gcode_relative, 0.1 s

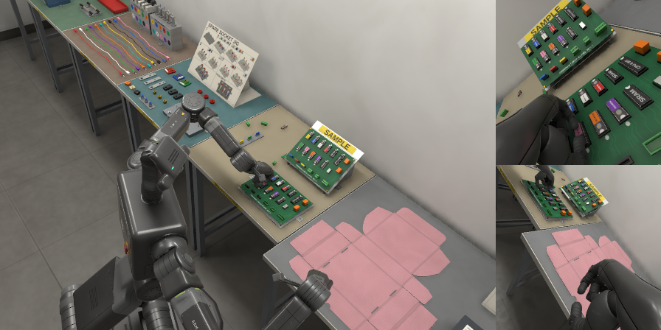R 409 -401 153, 0 0 -100, 71 71 1, 5, tips 18 32 107, 18 61 108, 7 44 75, -10 40 66, -21 39 59. L 507 175 20, 2 -1 -100, -96 -29 -2, 3, tips 17 -34 103, 19 -60 105, 7 -44 72, -10 -40 64, -21 -39 58. Base. Camera -55 -916 1346, 29 65 -70, 93 -36 5

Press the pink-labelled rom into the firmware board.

T1 G91 G1 X0.5 Y0.0 Z-0.2 A0.0 B0.0 C0.0 S5.7
T2 G91 G1 X0.0 Y0.0 Z0.0 A0.0 B0.0 C0.0 S0.0
T2 M100 (middle) 0.2 -0.1 -2.3
T2 M100 (ring) 0.0 -0.3 -1.3
T2 M100 (little) 0.9 -0.7 -2.2
